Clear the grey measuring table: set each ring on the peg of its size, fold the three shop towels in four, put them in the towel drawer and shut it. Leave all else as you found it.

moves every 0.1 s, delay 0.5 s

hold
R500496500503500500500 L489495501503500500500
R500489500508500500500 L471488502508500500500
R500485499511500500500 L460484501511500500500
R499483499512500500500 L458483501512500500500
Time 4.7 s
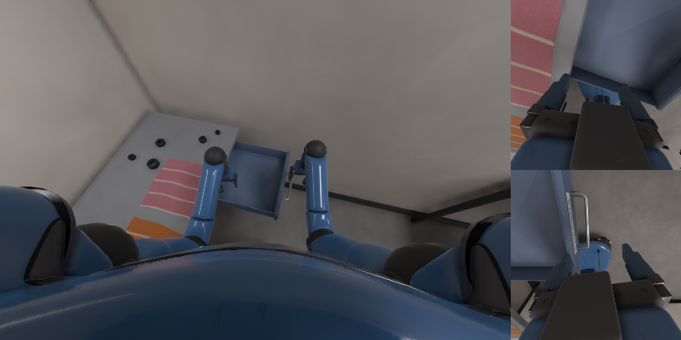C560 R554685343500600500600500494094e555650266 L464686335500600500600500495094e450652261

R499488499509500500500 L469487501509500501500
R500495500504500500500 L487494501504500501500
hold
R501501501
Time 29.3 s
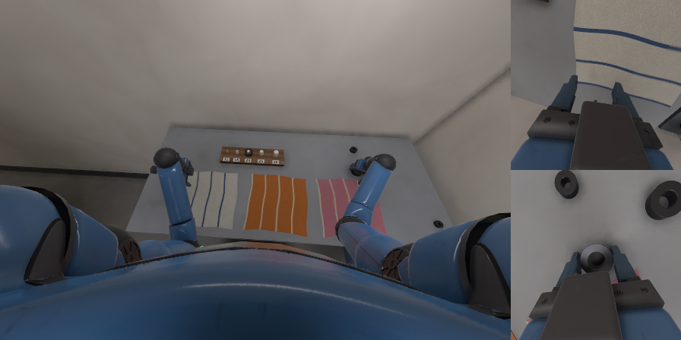C560 R634695362515590540594500465058e578644274 L424677341495598520494520402066e445653258

R448494512500492500500
R447497512500491501500
R447497512500491500500
R448498512500492500500
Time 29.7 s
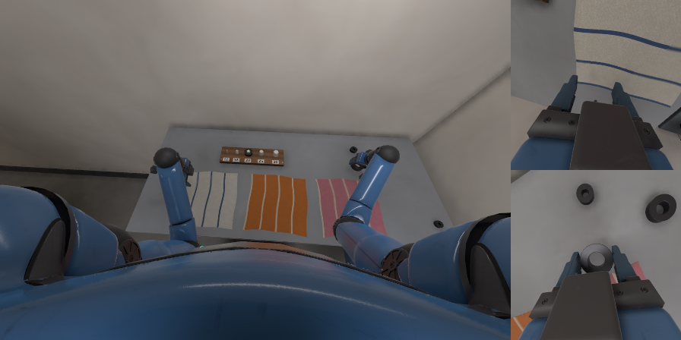C560 R626682364513591540595500468058e576645275 L423677340495598520494520402066e445653258

R448497512501492500500
R447498511501492500500
R447498511500492501500
R448497511500492501500
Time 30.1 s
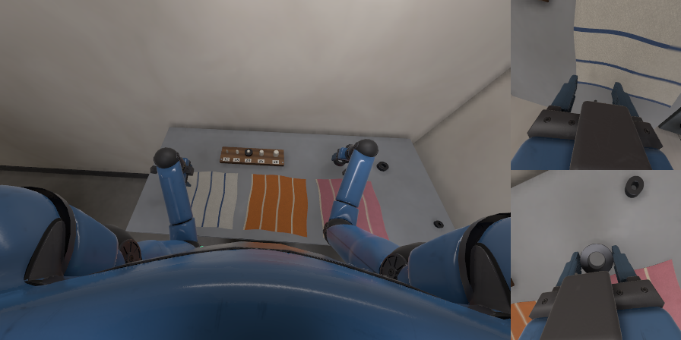C560 R603680369508591541598500480058e569647273 L424677340495598520494520402066e445653258

R448497511500492500500
R448498511500492500500
R448498511500492500500
R449497511500492501500
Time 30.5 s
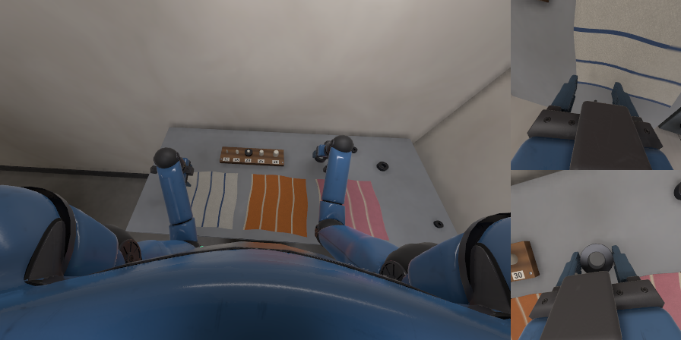C560 R580680374504591542600500492058e562648273 L424677340495598520494520402066e445653258

R451498510501493501500
R459498508501494500500
R466498506500494500500
R469497506500495501500
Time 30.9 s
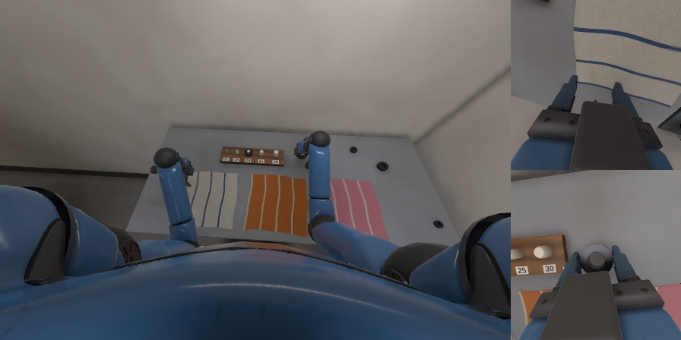C560 R557679379499591542600500504058e556647276 L424677340495598520494520402066e445653258

R471499506500496500500
R482499503
R494498500500499500500
hold
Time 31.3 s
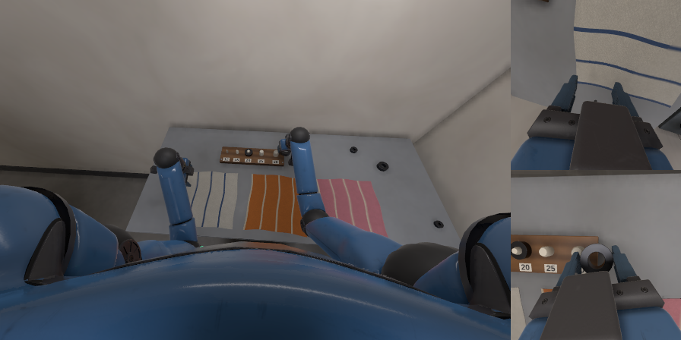C560 R537679383494591542599500514058e551645281 L424677340495598520494520402066e445653258

hold
hold
hold
hold
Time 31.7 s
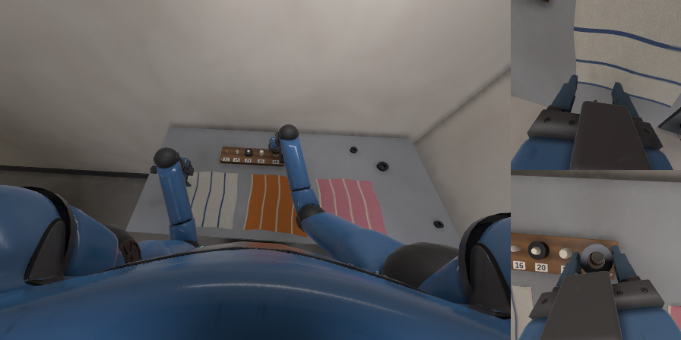C560 R527679385492591541598500519058e547643284 L424677340495598520494520402066e445653258

R501503500
R502507500
R502509500
R501509500
R500509499
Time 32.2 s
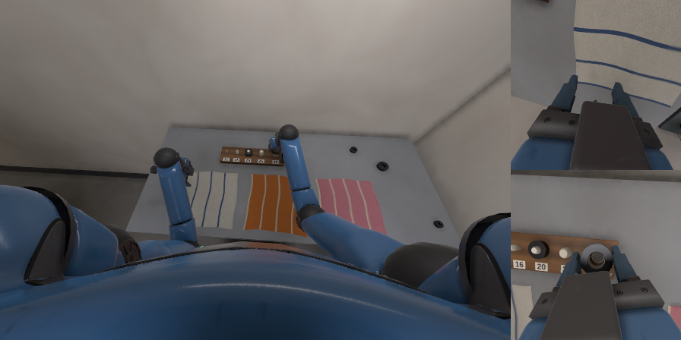C560 R527679385492591541598500519058e547643284 L424677340495598520494520402066e445653258

R499508499
R500509500
R501510500
R501509500
